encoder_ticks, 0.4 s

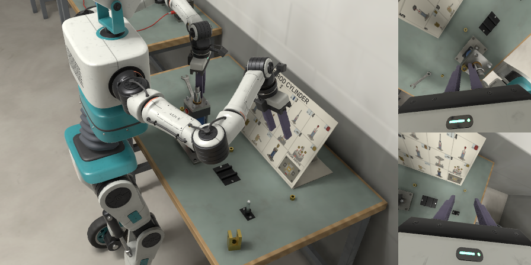R joints 98 77 -84 113 -100 92 24, 466 -408 307, 31 -13 -94, 17 -97 19, 60. L joints 103 8 -97 100 -78 83 49, 371 -34 248, 0 0 -100, -66 -75 0, 23. Torso joints 385. Base. Camera -292 -1311 1278, 35 68 -65, 89 -45 1
3167,2919,1093,3335,916,3092,2321,60,3223,2140,947,3184,1162,2994,2604,23,385,0,0,2048

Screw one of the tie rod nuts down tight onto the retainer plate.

3167,2919,1093,3336,916,3092,2322,60,3271,2134,899,3189,1200,2945,3207,23,385,0,0,2048
